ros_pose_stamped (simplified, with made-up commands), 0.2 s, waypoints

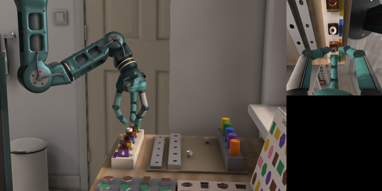R 343 83 89, 0 -1 -100, -84 54 0, 28, tips 0 -22 153, 19 11 153, -19 11 153. Base. Camera 471 -1232 422, -7 98 -19, 100 7 0
pose: {position: {x: 0.3426, y: 0.0827, z: 0.0892}, orientation: {x: 0.479, y: -0.878, z: 0.002, w: 0.002}}
gripper: {position: 0.0280}
thumb: {thumb_x: 0.0000, thumb_y: -0.0221, thumb_z: 0.1527}
index: {index_x: 0.0193, index_y: 0.0111, index_z: 0.1528}
middle: {middle_x: -0.0195, middle_y: 0.0113, middle_z: 0.1529}
base: {forward: 0.0000, left: 0.0000, turn_left: 0.000}

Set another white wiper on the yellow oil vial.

pose: {position: {x: 0.3476, y: 0.0831, z: 0.1025}, orientation: {x: 0.477, y: -0.879, z: 0.002, w: 0.002}}
thumb: {thumb_x: 0.0000, thumb_y: -0.0222, thumb_z: 0.1527}
index: {index_x: 0.0189, index_y: 0.0114, index_z: 0.1531}
middle: {middle_x: -0.0196, middle_y: 0.0114, middle_z: 0.1529}
base: {forward: -0.0002, left: 0.0000, turn_left: 0.000}
